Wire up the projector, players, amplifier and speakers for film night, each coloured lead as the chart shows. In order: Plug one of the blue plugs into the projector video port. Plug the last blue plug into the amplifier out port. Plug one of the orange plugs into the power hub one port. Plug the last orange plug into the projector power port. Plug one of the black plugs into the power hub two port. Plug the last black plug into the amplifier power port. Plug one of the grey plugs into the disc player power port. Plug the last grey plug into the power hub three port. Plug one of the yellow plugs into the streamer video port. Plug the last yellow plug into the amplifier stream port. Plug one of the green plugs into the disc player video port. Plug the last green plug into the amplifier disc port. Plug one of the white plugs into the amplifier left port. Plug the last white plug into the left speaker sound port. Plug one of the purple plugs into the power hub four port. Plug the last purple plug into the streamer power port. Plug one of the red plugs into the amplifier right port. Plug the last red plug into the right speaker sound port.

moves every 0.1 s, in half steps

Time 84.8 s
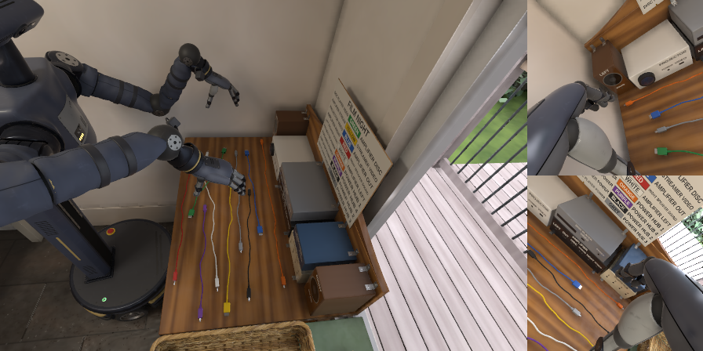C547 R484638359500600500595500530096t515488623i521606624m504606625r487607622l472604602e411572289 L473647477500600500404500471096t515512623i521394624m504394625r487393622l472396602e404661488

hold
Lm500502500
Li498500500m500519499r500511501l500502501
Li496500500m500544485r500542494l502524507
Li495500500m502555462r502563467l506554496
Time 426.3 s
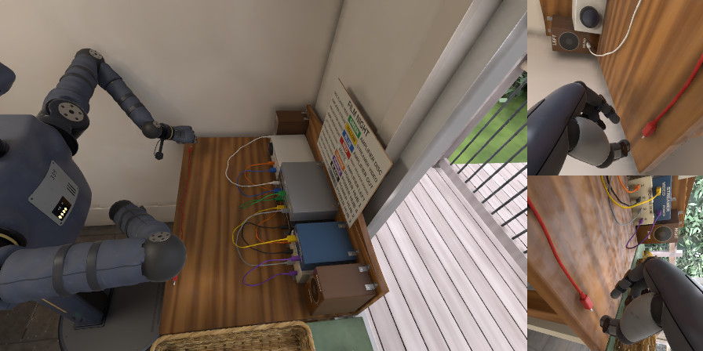C547 R447703330514577438598497519014t515526624i515568625m506543574r490540566l479540559e463626304 L433702478497577563400503492014t515474625i515433625m507456574r490459566l479461559e354617480

L500500500
hold
Rt500501500i500499500 L500500500t500498500i500502500
R502508499501502502500t500504499i500496499 L500508500t500495499i500504499
R504520499501506502500t500501500i500499500 L499520498498498501500t500499500i500501500
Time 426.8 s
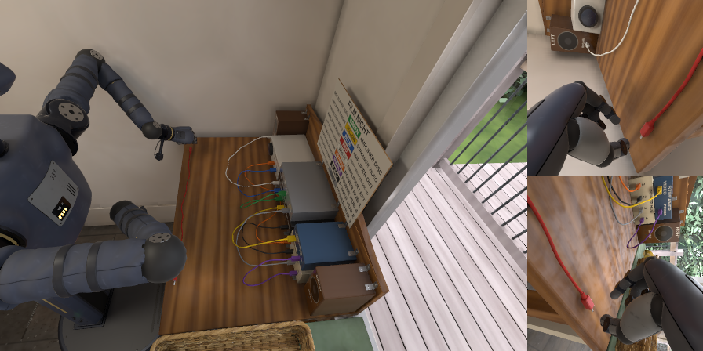C547 R448704330513578438598498518011t515528624i515566625m506543574r490540566l479540559e463626303 L432703478497577563400503492010t515471624i515435625m507456574r490459566l479461559e355617480

R508530497500508500500t500505499i500495499 L500532497t500495499i500505499
R509538498500506500500t501514496i502486496m500500498r500500497l500500498 L502540499499498498500t501489497i502511497m500500497r500500497l500500498
R507538499503504500500t500499500i500501500m500500499r500500499l500499500 L500540500499498498500t500501500i500500501m499500500r500501500l501500500
R502534499t500501500i500499500m500501500 L500536500i499496501m500500501r500500501l500500501
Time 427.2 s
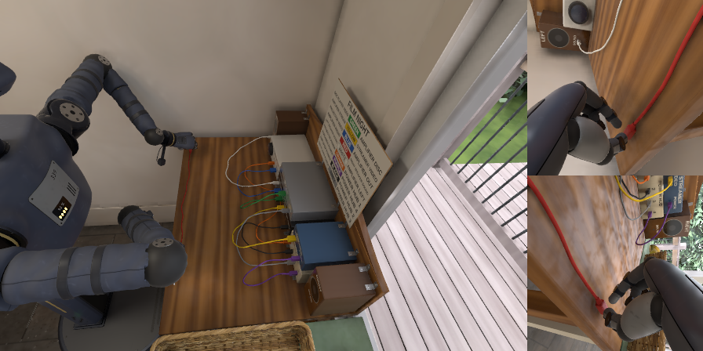C547 R449712329510578438599498514003t515534623i516561624m506543573r490540565l479539558e463631303 L433711478496578562401503490004t515467623i516439625m506456573r490460565l479461559e358621480

R502524499500500500500t499492502i498507502m500500502r500500502l500500502e498526494 L499526498m500500502
R500516500t500502500i500498500m500500501r500500501l500500501 L499516498
Rt500497501i499503501m500500501
L500504500i500499500
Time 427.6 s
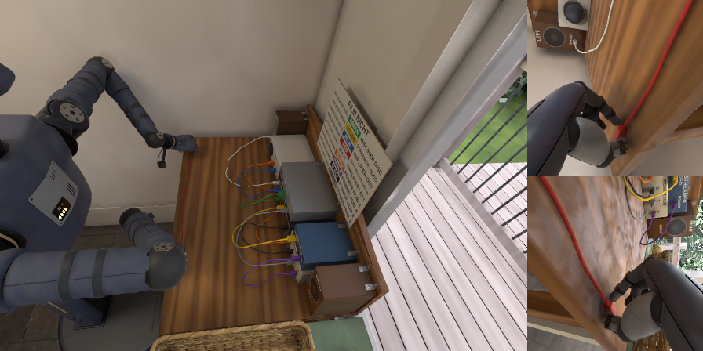C547 R449714329511578438599498514007t514531624i515564625m506543574r490540566l478539560e462635303 L432714477496578563401503490010t514471624i515436625m506456575r490460566l478461560e360624481

Rt501497501
Rt501496501
Rt502499501i500500501 Lt502499501i500500501
Rt501503501i500496501 L501502502t502496500i500504500
R499504498i500495500 L502502503
R500504497t501505500i501492499 Lt502494500i501506500
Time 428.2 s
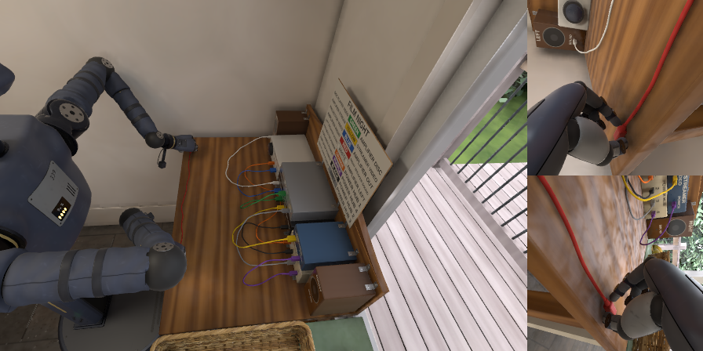C547 R449714330511578438599497514006t514532625i515563626m506544574r490540566l478539560e462635303 L433714477496578563401503490007t514469624i515438625m506456574r490460566l478461560e360624481

Rt501506500i501491499 Li501505500
Rt501506499 Lt502495500i501505500
Rt501506500i501491499 Lt501495500i501507500
Rt502508497i502489496m500500499 L498504501t501497499i500504499
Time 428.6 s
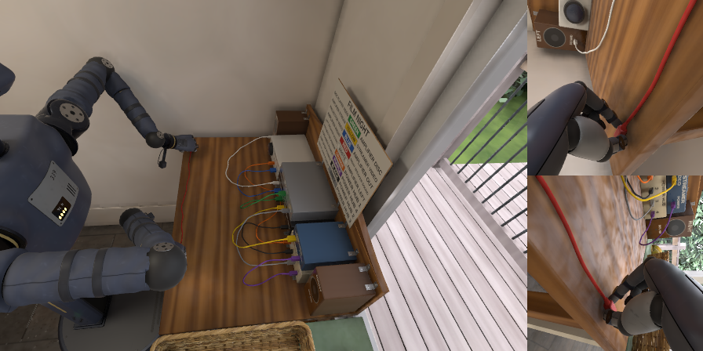C547 R449714329511578438599497514001t514536625i515560627m506544574r490540566l478539560e462635303 L433714477496578563401503490002t514466625i516441627m506456574r490460566l478461560e360624481

Rt503517493i504479491m500500497r500500497l501501498 Lt502488496i502513495m500500498r500500498l501500498
Rt504526488i506471486 Lt503478491i504522489m500500497r500500497
R497494500i506471486m500500497r500500497l501500497 L498492501t504473488i506527486m500500497r500500497l501500497
R497478500m500500497r500500497l501500498 L499478498t503475489i504527487m500500497r500500497
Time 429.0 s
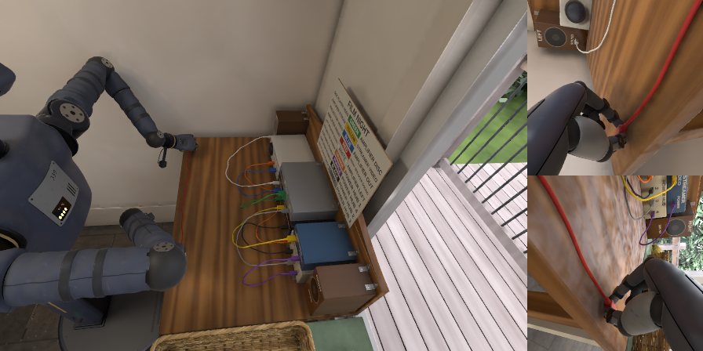C547 R449714329511578438599497514000t514538624i516558626m506544571r490540563l479540557e462635302 L433713478496578563401503490000t513463624i518443626m506456572r490460564l479461558e360623481

R502444499500498500500t503521492i505476490m500500497r500500497l500500498 L502446496501502502500t505476490m500500497r500500497l501500497
R505414496500494500500t502513496i503484494m500500497r500500497l500500498e508420494 L505414493501506502500t506483494i503518493m500500497r500500497
R506398495498488501500t502512496i503485495m500500497r500500497l500500498 L507398489502512503500t505489497i501512496m500500497r500500497l500499498
R509392495498484501500m500500497l500501498e493364495 L510392484504516505500m500500497r500499497l500500498e450458486
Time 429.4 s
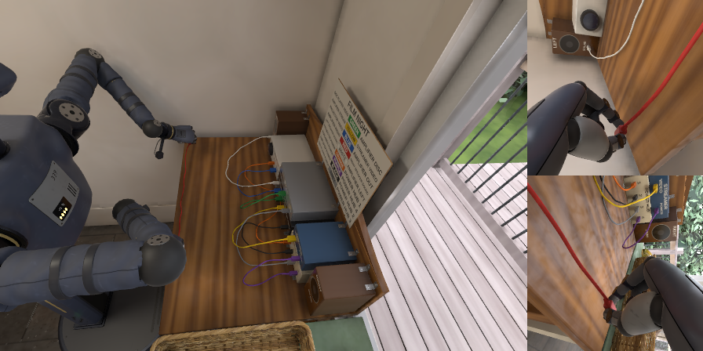C547 R450697329513578439598498519000t514537624i516558626m506544568r490540560l479539555e464621300 L434698476498577563400502494000t514464624i518443626m506456568r490460560l479461555e353615479

R516394495497480502500t502514495i503484494m500500497r500501498l500501498e485362481 L515392478505520506500i500513495m500500497l500500498e456468486
R522394493497476502500t502516494i502483493m500500497r500501498l500501498e481386454 L522396473506524508500m500500497r500499498l500499498
R528400490497474502500t502512496i501486495m500500497l500501498e480408429 L530402464506526508500t503487496m500500497r500499498
R536406487498474501500m500501498r499501499 L538404455508526507500m500499498l500499499
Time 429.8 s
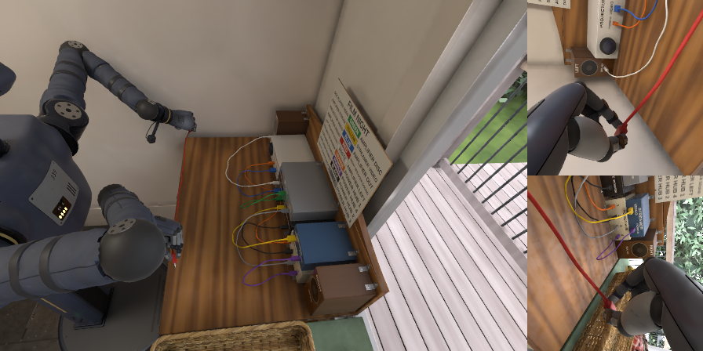C547 R455675328523577440594500535000t514536624i516558626m506544564r491541557l478541552e460595291 L439675471505575566401496511000t515465624i517443626m506456564r490459557l479460552e345610477

R541414488498472501500t502513496l500501499e475444405 L543412448506528508500m500499498r499499499l500499499
R547420488496472501500i502486495r500501499e475460397 L548422441506528508500r499499499
R554430485496470501500t502515495i502484494r500502499e466468397 L556434435506528508500
R560440483496470501500t503518494i503482493 L561444429507530509500
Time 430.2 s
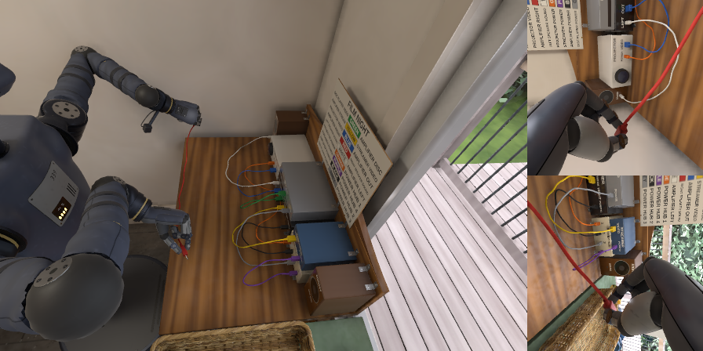C547 R465658325534576445584502554000t514536624i516558626m506545563r490542556l478542551e454585270 L449658458515572568405490531001t515465624i517443626m507455562r490458556l478459551e355616480

R562452481497470502500t503520492i503479491 L566452425507530509500
R565464482497470502500t504523491i504476490 L569462422509528508500
R569474481498470501500t504525490i504474488 L570474421508528507500
R571484480498470501500t504526489i505472487e471520428 L572486417506528508500e631544472
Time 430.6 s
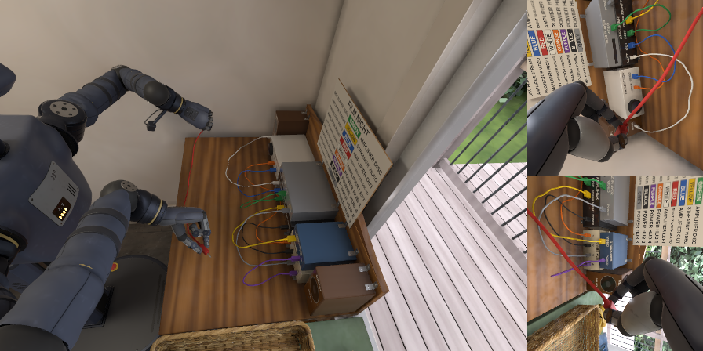C547 R480649322544575452570504571000t514537624i516557626m506545563r490543556l478542551e447586251 L464649442525569568415482550001t515465624i517443626m507455562r490458556l478459551e382631480

R571494480497470500500t504527488e474522439 L572496417506528508500
R571502480497470500500 L573504419508528507500
R572512481498472501500 L573512419508528507500
R572520481498472501500 L572520420506528508500
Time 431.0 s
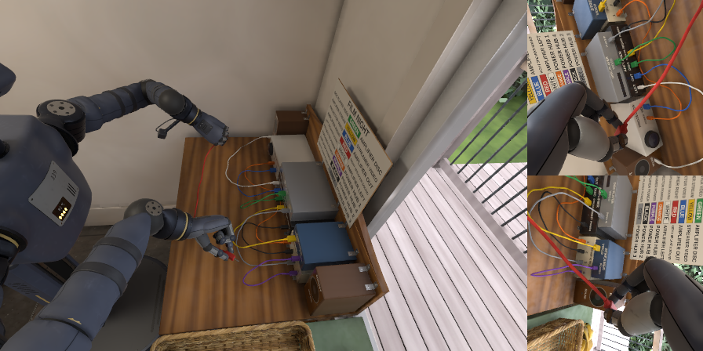C547 R495649318553575461553506584000t514537624i516557626m506545563r490543556l478542551e442591239 L480650424535568565429474565001t515465624i517443626m507455562r490458556l478459551e407637470

R570528482497472502500 L571530423506528508500t502485495i502514495
R569534484497470502500e498524484 L571536426506528508500t502482493i502517493
R567542485497470500500e503524490 L569542430507528505500t503480492i503519492
R566548483497472500500e508524497 L569548432507528505500t503477491i504522490
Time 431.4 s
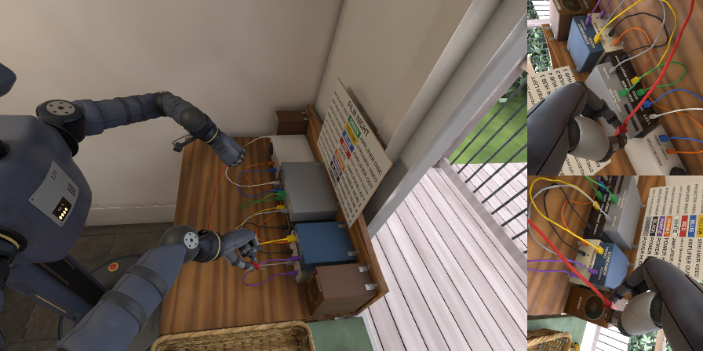C547 R511656315559575471534509594000t514537624i516557626m506545563r490543556l478542551e442597236 L496657407544567560445467577000t515464624i516443626m507455562r490458556l478459551e422641459

R564556485498472501500e514526504 L566558435505528506500t504475490i505525489
R563562486498472501500e517522512 L564564439505528506500t504474489i503527487
R560570488498472501500e523538513 L560572444506530508500t505474489i504526487
R558574490497470500500e527554514 L558578451506530508500
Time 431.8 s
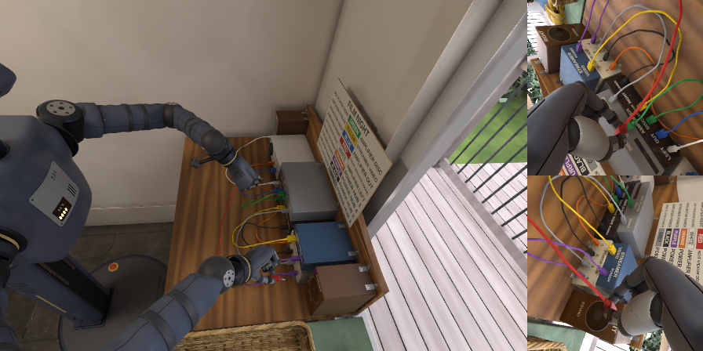C547 R525670312563576482514511598000t514537624i516557626m506545563r490543556l478542551e446603238 L510670394552567554464460584000t514464624i517443626m507455562r490458556l478459551e431646447

R554582490497470500500e526572513 L555584456505528506500
R551588490497470500500 L551590462505528506500
R545594492498472501500t505523491i505475489 L546596471505526506500
R540598496497476500500t505526489i505473487 L539600479505524506500
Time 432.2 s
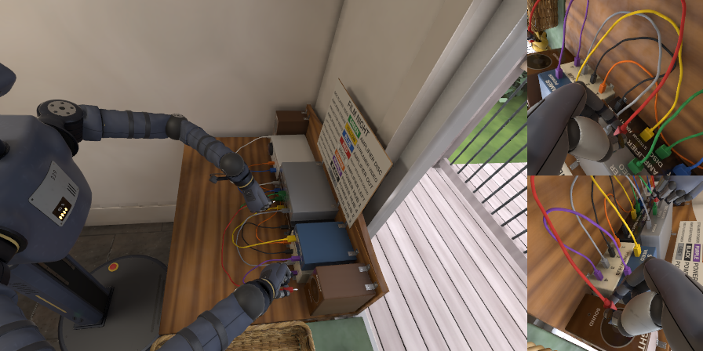C547 R536689310565576495494512599000t514537624i516557626m506545563r490543556l478542551e451622241 L522689385558567546484454587000t514464624i516444625m507455562r490458556l478459551e436651437

R532594498497484500500 L531598488502516503500
R524584501499492498500t504522491i504477490e512568534 L526586494
R522554503t503514495i502485494m500500499e513542533 L523558500
R525520503t503512496i501486495 L524522504500500500500t503478491i504522490r500499499
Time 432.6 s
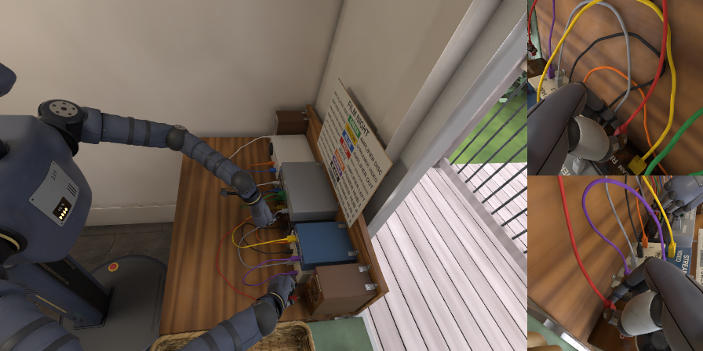C547 R542706310565576499486513598000t514537624i517558626m506545563r490543556l478542551e454637249 L528707383560568543491453588000t514464624i516444625m507455562r490458556l478459551e437657430

R520502502 L518504503t502485495i502514494l500499499
Rt503513496i502486495 Lt502487496i502513495
Rm500500501
hold
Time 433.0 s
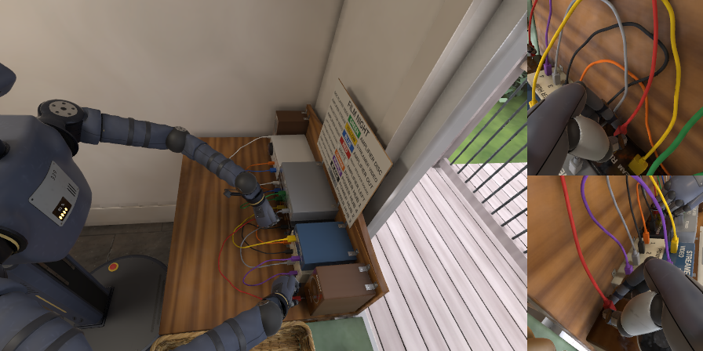C547 R545706311565576499486513598000t515536624i516558626m506545562r490543556l478542551e455638251 L531707383560568543491453588001t514465624i516443625m507455562r490457555l478458550e438656428

hold
R503498500 L504500502500498500500
R507494499 L508498501500496500500
R508494501 L511498501500496500500
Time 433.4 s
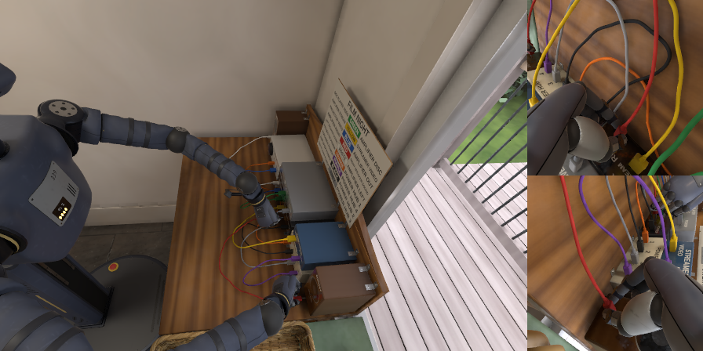C547 R546706311565576499486514598000t515536624i516558626m506545563r490543556l478542551e455638251 L532707383559568544489453588001t514465624i516443625m507455562r490457555l478458550e438656427

R508496501 L511498501500496500500
R506498501 L510498503
Lr500500501
Lt503483495i503516494
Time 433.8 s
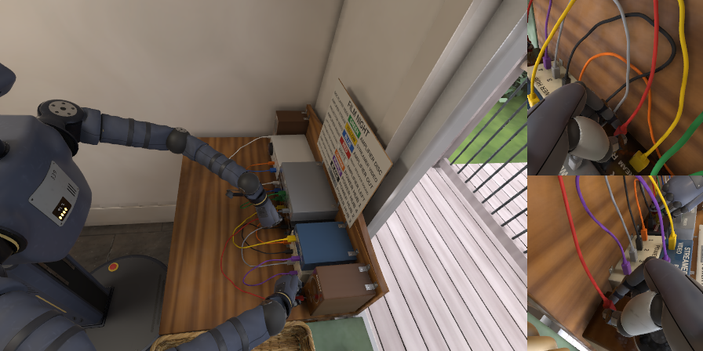C547 R547705311565576499486513598000t515536624i516558626m506545563r490543556l478542551e456638252 L533707383559568544488453587001t514465624i516443625m507455562r490457555l478457550e439656426

Lt503481493i503519492
Lt504477491i504522490
R503500500 L504500499499498498500t504475489i505526488
R506502501 L506500498500496497500t504473488i505527487
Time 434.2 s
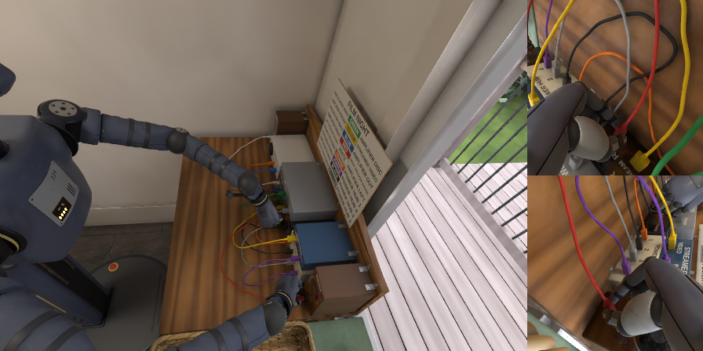C547 R547705311565576499486514598000t515536624i516558626m506545563r490543556l478542551e456638253 L533707383559567545487453587000t514464624i516443626m507455562r490457555l478457550e439656426

R510502503 L509500498500496497500
R510502503 L511500501t504475489
R512500503 L514502504t504482493i503519492
R516500500 L518502506t503484494i502518493
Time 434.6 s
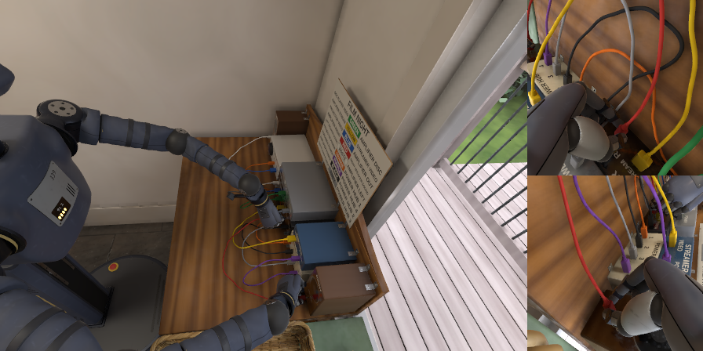C547 R549705311565576499486513598000t516536624i516558626m506545563r490543556l478542551e457640255 L535707383559567546485453587000t515463624i521443626m507455562r490457556l478457550e440656424

R514502499t501514496 L518504506t503481493i501521491
Rt501516494i503483493 Lt502478491i500523489
Rt501519493i503481492 Lt501475490i504526488
Rt501522491i503478490 Lt501474489i505527487
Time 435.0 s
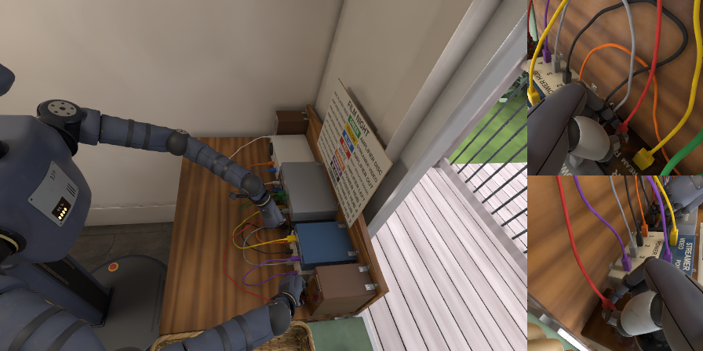C547 R549706311565576499486513598000t516536624i517557626m506545563r490543556l478542551e457640256 L536707384559567546485453587000t517463624i516443626m507455562r490457556l478457550e440655423

Rt501525490i503475489
Rt502527488i504473487 L504502502
hold
R510500500t504534483i506466481 L506502501t503467484i506534481m500500501l501501501
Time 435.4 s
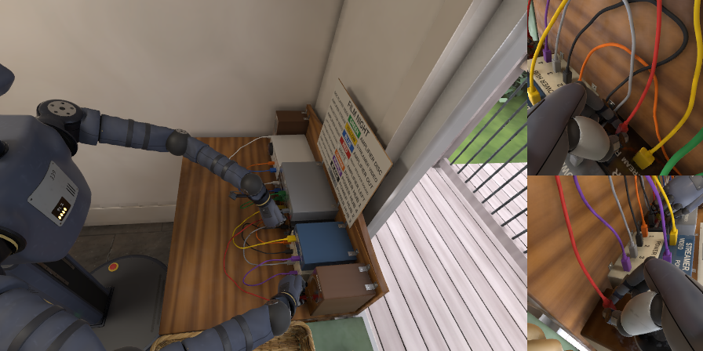C547 R549706311565576499486513598000t516537624i516557626m506545563r490543556l478542551e457640256 L536707384559567546485453587000t517463624i517443626m507455562r490457556l478458550e440655423

R514500502t504535481i507464479 L510504503t503465482i507536479
R518498501t504536481 L514504504
R518500501 L518504506
R521500501 L521504507
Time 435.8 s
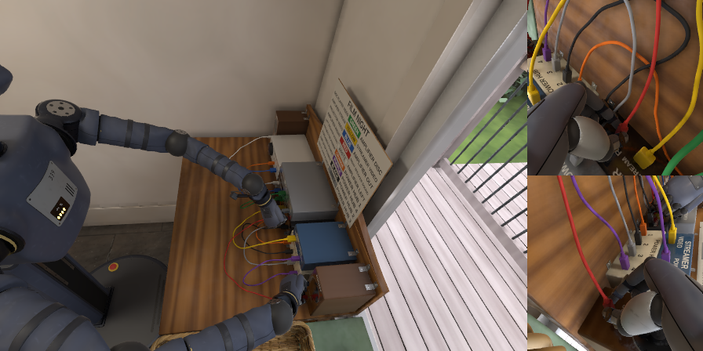C547 R551705311565576499486513598000t516538624i517557626m506545563r490543556l478542551e458641258 L537707384559567546485453587000t517463624i516443626m507455562r490457556l478458551e441655422

R526504500 L526506507
R527506499 L527506509t503464482i508536479
hold
hold
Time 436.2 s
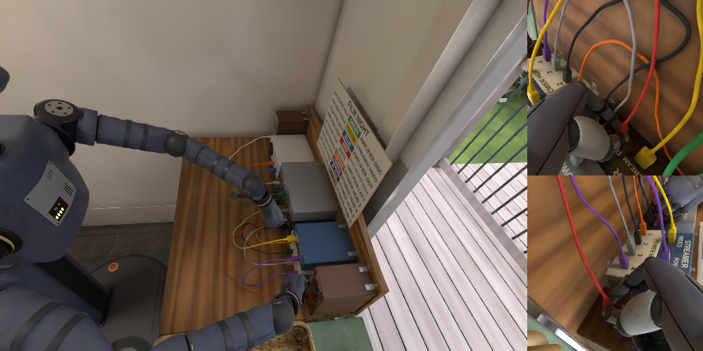C547 R551705312565576499486513598000t518538624i517557626m506545563r490543556l478542551e458642260 L538707384560566545485453587000t518463624i516444625m507455562r490456555l478458551e441655421

hold
hold
hold
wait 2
L526504510
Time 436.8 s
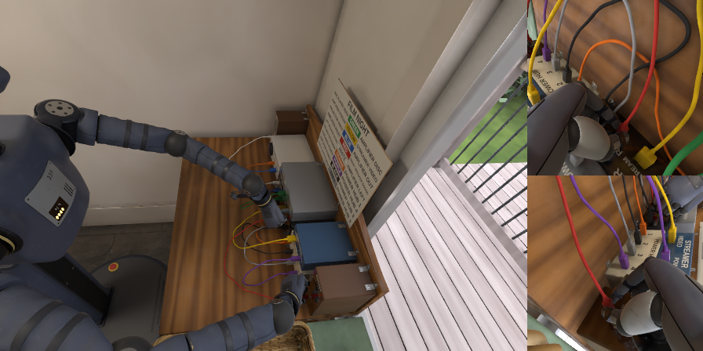C547 R551705312565576499485513598000t518538624i517558626m506545563r490543556l478542551e458642260 L538707384560566545485453587000t518464624i516444625m507455562r490456555l478458551e441655421

L527504509
hold
hold
hold
hold
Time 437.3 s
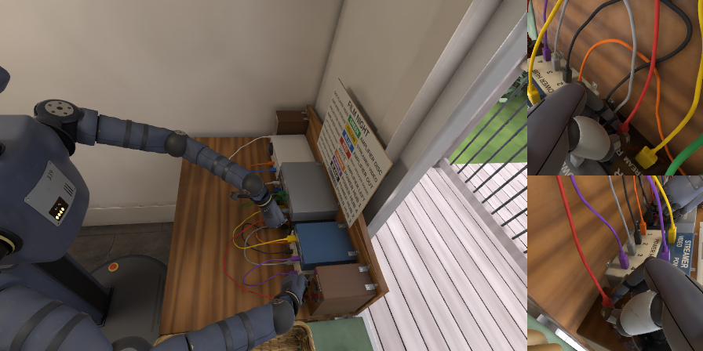C547 R551705312565576499485513598000t518538624i517558626m506545563r490543556l478542551e458642260 L538707384560566546485453587000t518464624i516444625m507455562r491456555l478458551e441655420

R513502500t501519493i503480492 L515500506t501466483i507532482m500500502
R503498500t499500500i500499500 L504498502t499481492i503517492m500502504r499501502l500501501
R501500502t500499500i499501500 L503498500t497499499i500499499m500502506r500503508l501502506
R500500500t499498499i497502499 L503498500t497506500i499492500m499501507r500502507l501502505
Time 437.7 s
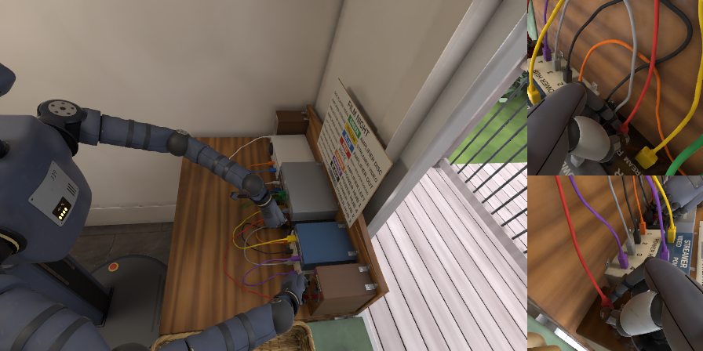C547 R551705312565576499486513598001t519536625i518559627m506545563r490543556l478542551e458640258 L538707383560566546485453587000t517465624i516443625m507457565r490458557l478460553e441655422

R492500499t500497499i499503499 L493498501t497506500i499491500m499500507r500502506l500501503
R479502496t499495500i499505500m500500502r500499502l500499501 L479502499i499492501m499500506r499501504l500500502
R469504494t498495501i499504500m500501504r500497503l500500503 L469506499t499502500i499493501m500499505r499501504e488504527
R469502496t497497501m500499504r500498506l500499503e488484469 L468504498m500499506r500500503
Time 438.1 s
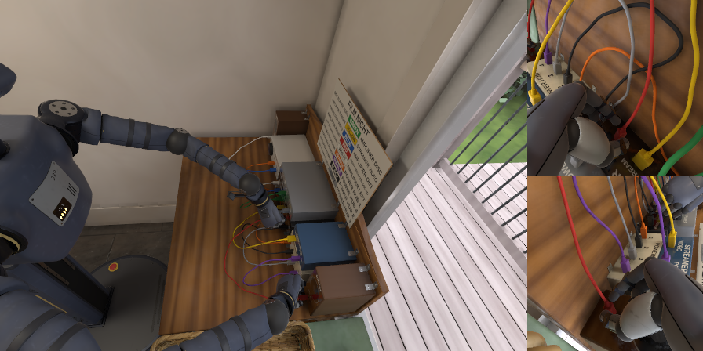C547 R547705311565576499486514598009t518531624i516564626m506545565r490541558l478541552e456639253 L534707383559566546485453587010t515471624i515435626m506457573r490460565l478461557e439656426

R479502499t498499500i499500499m500498507r500499504l501498506e493488482 L479502499t500499500i499498500m500499506r500500503l500500502
Rm500499506e498496494 Li499500500m500500502
Rt499500500m500501504r500500502l500500503 Li500501500m500500498r500500501
Rm500500502r500500502l500500502 Lr500500499
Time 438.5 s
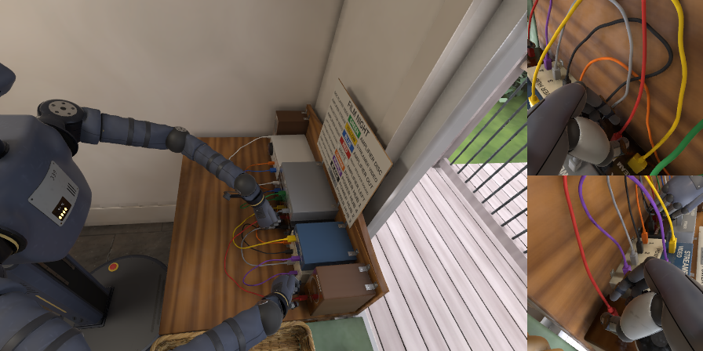C547 R545706311565576499486514598009t516530624i516564625m506544572r490540562l478540558e455638251 L531707383559567546485453587010t515470624i515434626m506456576r490460567l478461559e438656428

Rt500504500i500498500m500500503r500500504 Lt500496500i500504500l501500500
R500500500t500505500i500497501 L500500503t500495500i500505500
R502502499t500505500m500500501 L500502503i501506500
Rt499504500i500495500 L501504504t500499500i500502500m500500499
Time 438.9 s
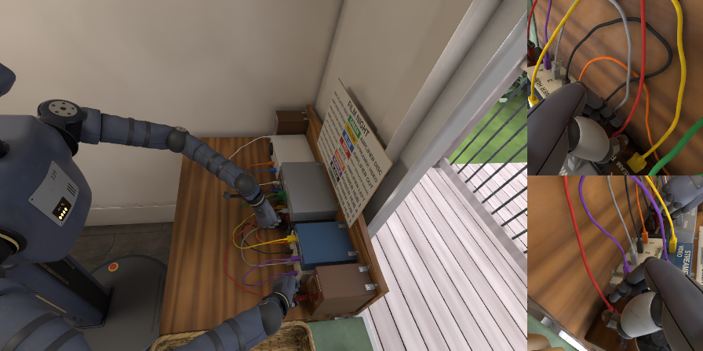C547 R545706311565576499486514598004t515534625i516562626m506544574r490540566l478539559e455638251 L531707383559567546485453587003t515466624i515439626m506456575r490460567l479461559e438656428

R504502499t500505498i501494498 Lt501490497i502511497m500500498r500500498l500500499
Rt501514495i502485495m500500497r500500498l501500498 L501502502t500498500i500502500m500500499r500500499l500500501
R503500500t501504499i501495499m500500499r500500499l501500500 L503500500t501492497i501508497r500500499l500500499
R503500500t501512496i502488496m500500498r500500498l500500499 Lt502485494i503515493m500500497r500500497l500500497
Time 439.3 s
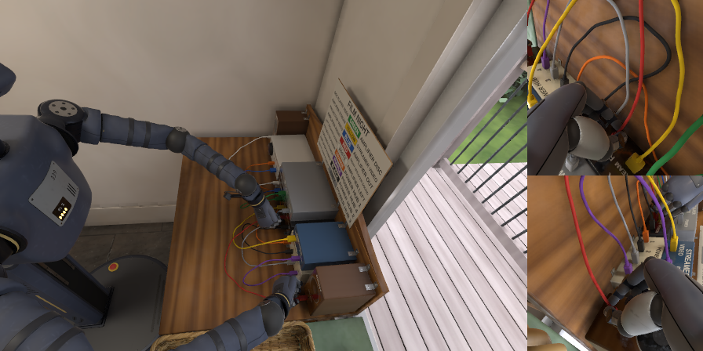C547 R546706311565576499486513598000t515539623i516556625m506544572r490540565l479539558e455639252 L532708384559567546485453587000t515462624i516445625m506456573r490460565l479461559e438656428

R506500501t502522491i504478490m500500497r500500497l500500498 L504498502t501492497i502509497l501500497
R508500501t502523490i504478489 L507500502t500495498i501506498m500500497r500500497l501499497
R512500498500500500500t502519492i503482492m500500497r500500497l501501498 L510500503t499494498i500507498m500500497r500500497l501499498
R517500499t501516494i502485494m500500497r500500497l501501498 L514500504t500491498i501509497m500500497l500499498
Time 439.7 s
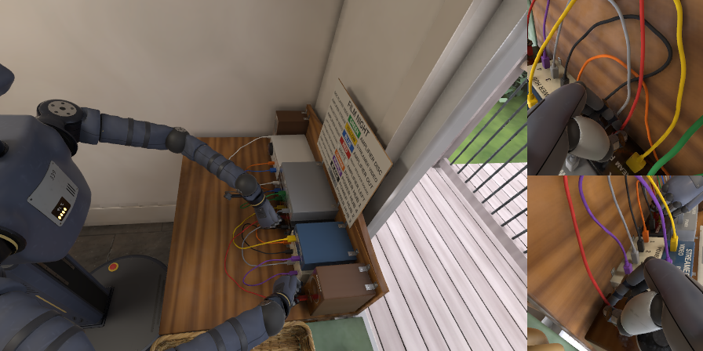C547 R546706311565576499486513598000t516540623i517555625m507544569r490540562l479540556e456639253 L532708384559567546485453587000t516461623i517446624m506456570r490460562l479460555e439656427

R520500499t500513495i501487495m500500497l501501498 L517500505t500489497i501510496m500500497r500500497l500500498
R520500499t500510496i501490496m500500497r500500497l500500498 L517502505t501488496i502511495m500500497l500500498
Rt500508497i501491497m500500497l500500498 Lt500489496m500500497r500499497l500499498
Rt500508498i501493498m500500497r500501497l500500498 Li501511496m500500497l500499498
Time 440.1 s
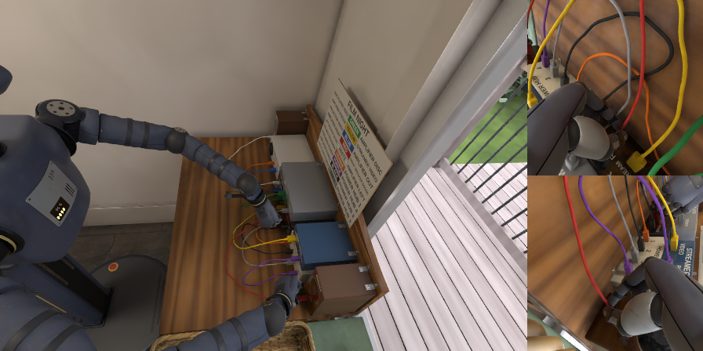C547 R546706310564577499486513598000t516539623i517555625m507544565r490540559l479540553e456640254 L533708384559567546485453587000t517461623i517446624m506456566r490459559l478459553e439656426

Rt500510497i501491497l500501498 Lm500500497r500499498
Rt499511497i501489496m500501498 Li501511496m500499498r500499498l500499499
Rt498508498i501491497r499501499l500501499 Lt500490497i502509497
R518502501t498506498i501493497 L517500505t500492497i501508497r500499499
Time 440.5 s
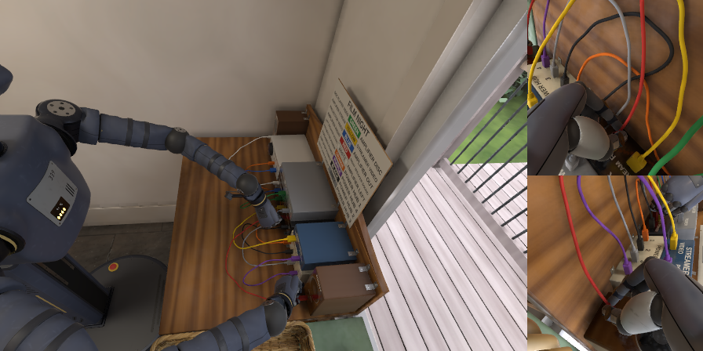C547 R547706311564576499486513598000t518540624i516556625m507545563r490541556l478542551e456640254 L533708384559567546485453587000t516461623i517446624m506455563r490458557l478458551e439656426

R523504500t498505498i501494498r499502499 L521502507t500492498
R527504499t497503499i500496499m500500501r500501501l500500501 Lt499493498i500507498
R532502498t497505499i500495499m500499502 L521502507t499493498i501506498
Rt498508498i501492498
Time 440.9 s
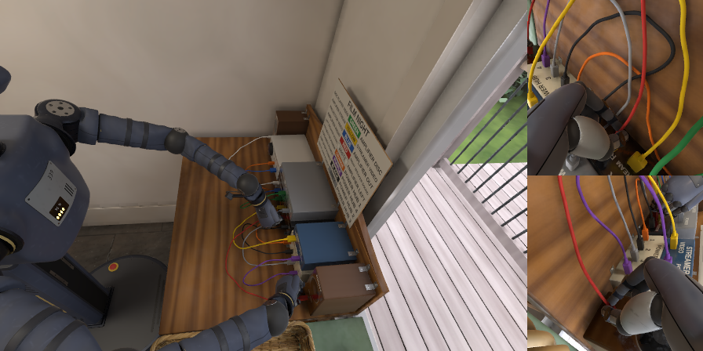C547 R547706311564577499485513598000t519538624i517555625m507545564r490543557l478542552e457641256 L533708384559567546485453587000t518462624i516446625m506455563r490458556l478458551e439656425

Rt497506498i501495498m500500501 Lt498495498i501505498
Ri500495498l501499500 L518504506t498496499i501504499m500500501l501501500
Rt496505499i499497499m500500501r500500501 Li500504499r500500501l501501501
Rt496506498i500495499l501499501 Lt498492498i501507498
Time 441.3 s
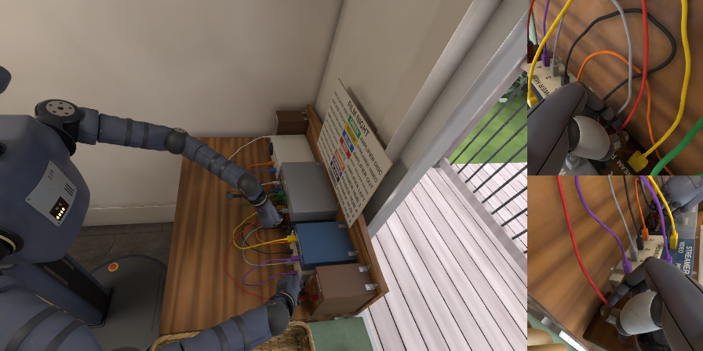C547 R548706311564577499485513598000t520538624i517555625m507545565r490542557l478541552e457641256 L534708384559567546485453587000t518462624i517445625m506455564r490457557l479459551e439656425

R532502495m500500501r500499501 Lt498493498r499500500
R537502496t496507498i500493498 Lt498495498i501505498
R540502496t496508497i500492497r500500499 Lt497497499i500504499m500501501r499500500
R534504498t491506499i501490497m500500499l500501499 Li500503499m500501502r500501502l500500501
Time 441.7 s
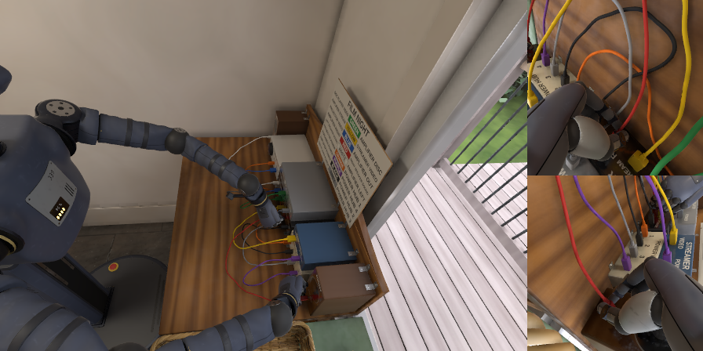C547 R550705311564576499486513598000t523538624i516560626m507544566r490542558l479541553e458641258 L534708384559567546485453587000t518462624i517445625m506455564r490458557l479459552e440656425

Rt493507498m500500498 Lt498497499m500501503r500501503l500501502
R513504497t496507498i501491497m500500499 Lt498498499i500502499m500500503
Rt497506498i501492498 Li500501500m500500503r500501503l501501502
Rt498504498i501493498m500500502r500500501l501499501 Lt498498500r500501503l501501502
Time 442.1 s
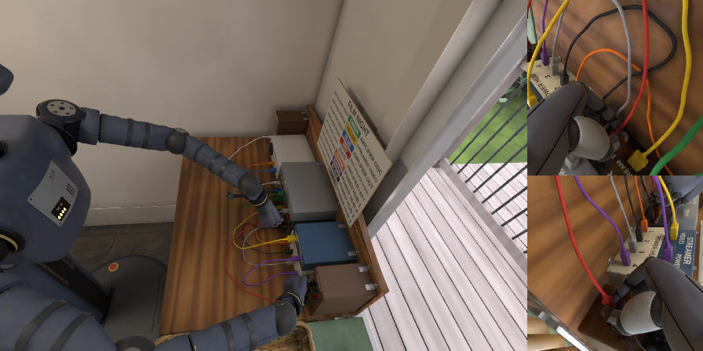C547 R553706311565576499486513598000t518537624i516560626m507545564r490542557l478541552e458642261 L534708384559567546485453587000t517463624i517445625m506456568r490459559l478460554e439656425

R509502498t499503499i501495499 Lt499494499i501505499r500500502
R504502499t500501500i500498499m499500500l500500501 Lm500500499r500499500l500499500
R500502500t500499501i499500500m500500499r500500499l500501499 Lt499495499i500503499l500499499
Rt500498500i499502500 Lt498496499
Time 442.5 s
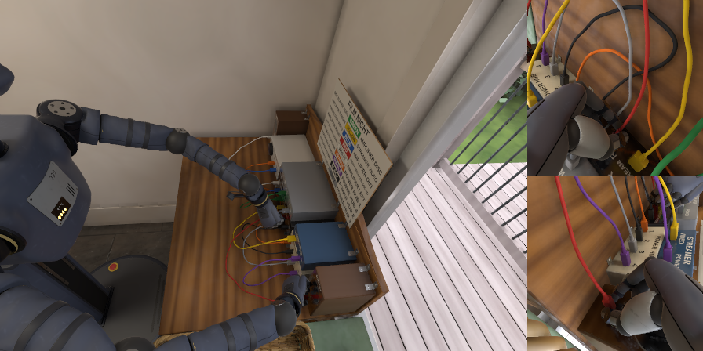C547 R552706311565576499486513598001t518536625i516561626m506545565r490542558l478541553e458642260 L534708384559567545485453587000t517463625i517446625m507456568r490458560l478460555e439656425

R500502500t500497500i499503500 Lt498497499i499502500m500500501r500501501l500500501
R489502499t500496499i500504499 Li499501500r500501502
R476504499t499495500m500500502r500500503l500500502 Lt498497499i500501500m500500502l501501502
R468506498t498496500i500501500r500500504l500500503e487484462 Lm500500502r500500503
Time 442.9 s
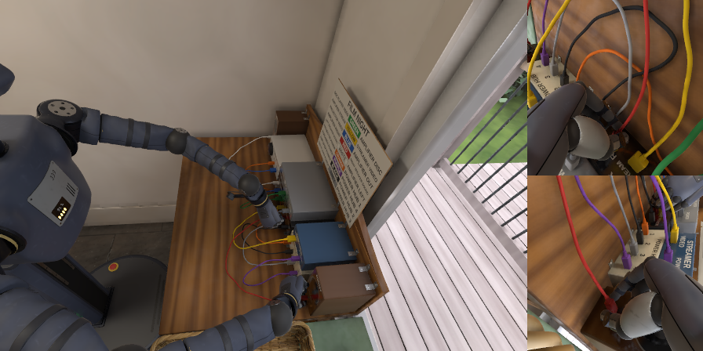C547 R550706311565576499486514598007t517532624i515564625m507544565r490542558l478541552e457641256 L534708384559567545486453587000t517464625i516446625m507456569r490459561l478460556e439656425

R466506499t498498500m500498505r500499503l501498505e490482465 Lm500500502
R477504500i500499500m500498505r500500502l500499503 Ll500500501
R493502501r500500502 Lm500500502r500501502l500500501
Rr500500502l500500502 Lt498497499l500500501
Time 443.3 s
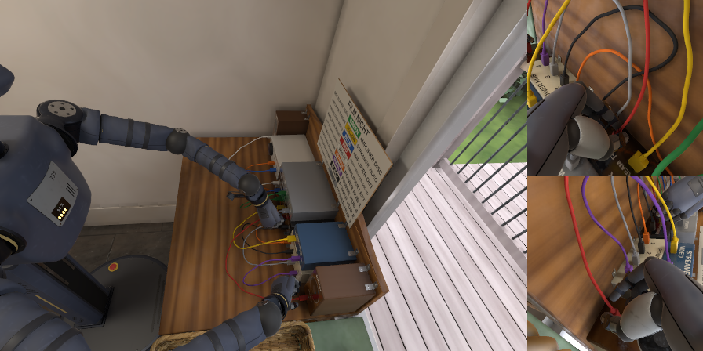C547 R544706310565576499486513598008t516530624i515564626m507542571r490542562l478540557e455638251 L534708384559567546486453587000t517463625i517446625m506456571r490459563l479461557e440656425

R503504500m499500502r500500502
Rr500500502 Li499500500
hold
R504504502m500501501r500499501l500499501 Ll500500501
